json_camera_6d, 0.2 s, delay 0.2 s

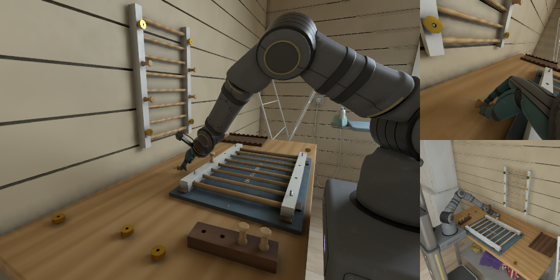R -98 96 753, -57 77 29, 15 -24 96, 2, tips 13 28 105, 13 48 106, 5 37 55. Base. Camera 309, 0 -97 -24
{"arm": {"position": [-0.098, 0.096, 0.753], "rotation": [-0.808, -0.588, -0.023, 0.150, -0.244, 0.958], "gripper": 0.002, "thumb": [0.013, 0.028, 0.105], "index": [0.013, 0.048, 0.106], "middle": [0.005, 0.037, 0.055]}, "base": [0.000, 0.000, 0.000]}

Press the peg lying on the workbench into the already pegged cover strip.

{"arm": {"position": [-0.070, 0.038, 0.758], "rotation": [-0.881, -0.443, -0.168, -0.058, -0.250, 0.966], "gripper": 0.000, "thumb": [0.014, 0.036, 0.102], "index": [0.014, 0.041, 0.103], "middle": [0.005, 0.037, 0.055]}, "base": [0.000, 0.000, 0.000]}
